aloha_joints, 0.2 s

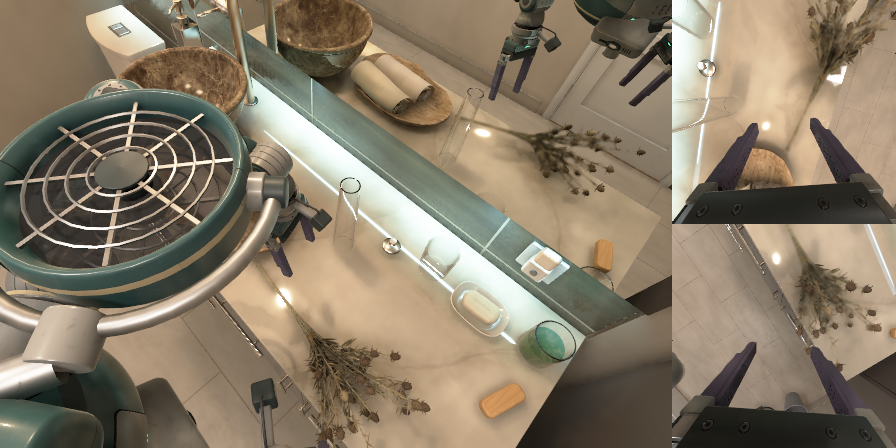R joints 87 12 -75 102 -91 95 -8, 290 29 221, 1 17 -99, 99 14 4, 80. L joints 23 102 -26 119 -82 73 -3, 275 355 189, 16 -7 -98, -44 -90 0, 76. Torso joints 691. Camera 328 27 803, 3 54 -84, 100 2 4
[0.396, 1.773, -0.449, 2.075, -1.426, 1.266, -0.044, 0.95, 1.516, 0.208, -1.307, 1.783, -1.585, 1.658, -0.145, 1.00, 0.691]

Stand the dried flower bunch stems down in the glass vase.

[0.532, 1.802, -0.707, 2.202, -1.535, 1.049, -0.037, 0.65, 1.516, 0.209, -1.307, 1.783, -1.585, 1.658, -0.145, 1.00, 0.691]
